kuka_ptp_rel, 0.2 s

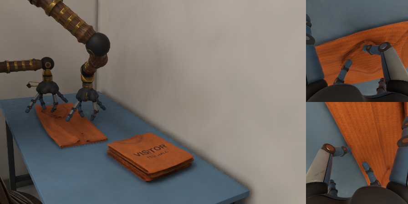R joints 61 56 -126 99 47 -66 -31, 504 -242 847, 0 0 -100, 0 100 0, 60, tips 0 -40 179, 146 0 158, 0 40 179, -144 0 159. L joints -3 -8 -27 101 -4 -95 -59, 420 19 850, 0 1 -100, -3 100 1, 55, tips 0 38 179, 146 0 157, 0 -37 179, -145 0 158. Torso joints 613. Base. Camera -675 -1510 1489, 79 54 -30, 58 -81 7

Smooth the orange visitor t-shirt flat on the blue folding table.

R: GRIP(59.9)
L: PTP_REL {A1 -0.92, A2 1.70, A3 -1.22, A4 -1.48, A5 0.63, A6 -0.26, A7 0.47}
L: GRIP(55.5)
SET_base({forward -4.2, left 2.6, turn_left 1.67})
